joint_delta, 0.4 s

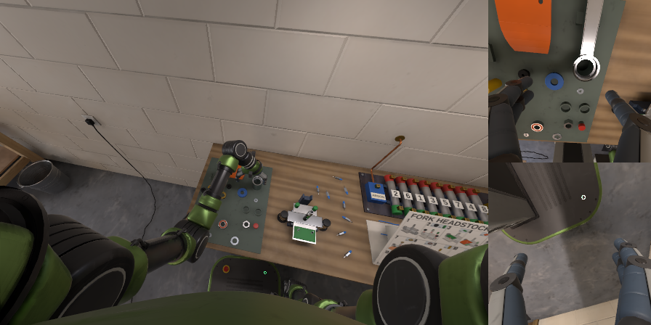R joints 21 -15 32 -3 -51 -1, 32 -206 538, 8 -3 -100, 95 -29 9, 126, tips 0 -75 146, 12 74 147, -12 74 147. L joints -19 12 92 39 -93 108, 503 5 938, 0 0 -100, -12 -99 1, 110, tips 0 64 145, 12 -63 147, -12 -63 146. Torso joints 734. Base. Camera 101 5 1726, 53 4 -84, 8 -100 0

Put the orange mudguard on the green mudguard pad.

R497500500502500501500t500500500 L599642265506511364501t500500500i500499500m500500500 B500500500
